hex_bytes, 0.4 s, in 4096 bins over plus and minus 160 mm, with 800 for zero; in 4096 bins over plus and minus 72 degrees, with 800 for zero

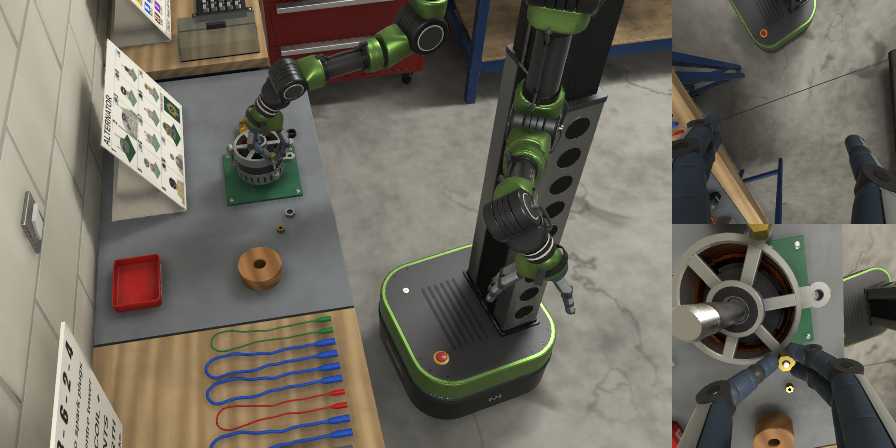R -197 1304 1355, 6 100 1, 99 -6 8, 8, tips 0 -14 145, 12 11 146, -12 13 147. L 340 1183 815, 0 100 0, 96 0 -28, 126, tips 0 75 145, 12 -74 147, -12 -74 147. Base. Camera 1439, -2 76 65, 100 3 0

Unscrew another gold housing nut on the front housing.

8008008007FA80A7E6DDC80077482080087781580088081F800800800800800800000800800800800800800800800800800800800
